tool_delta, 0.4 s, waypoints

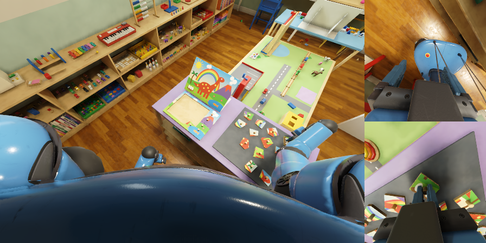R 710 769 252, 0 100 0, 46 0 -89, 13. L -169 854 141, 0 100 0, 99 0 -11, 94. Base. Camera 1580, 0 89 46, 100 0 0

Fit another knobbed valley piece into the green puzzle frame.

R500500491500500500487 L500500500 B500500500
